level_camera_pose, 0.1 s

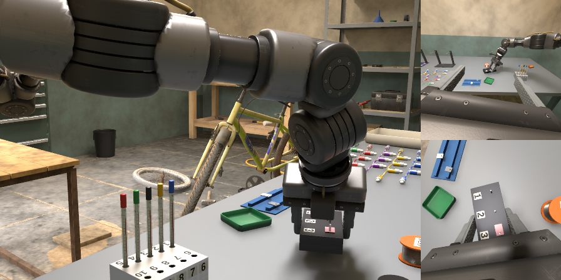R 174 270 680, 14 84 53, 97 0 -25, 62. L -215 20 991, 78 7 -62, -62 20 -76, 110. Camera 303, 0 19 98, 100 0 0
R544567420514584553597500475062 L446505498578507438438520424110

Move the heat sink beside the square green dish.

R540562421507583555599500487051
